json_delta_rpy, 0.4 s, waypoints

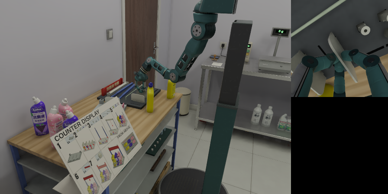R 518 -148 70, 0 0 -100, -87 -49 0, 0, tips 0 -6 152, 10 6 152, -6 3 151. Base. Camera -140 1268 718, 37 -84 -41, -91 -41 2

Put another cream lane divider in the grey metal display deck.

{"arm": {"position": {"x": 9.1, "y": 4.1, "z": 40.0}, "rotation": {"roll": -0.4, "pitch": 0.1, "yaw": 0.3}, "grip": 0.12, "thumb": {"thumb_x": 0.0, "thumb_y": 19.6, "thumb_z": -12.5}, "index": {"index_x": -25.9, "index_y": -14.3, "index_z": -19.5}, "middle": {"middle_x": 23.3, "middle_y": -13.6, "middle_z": -19.2}}, "base": {"forward": 0.4, "left": 0.0, "turn_left": 0.0}}
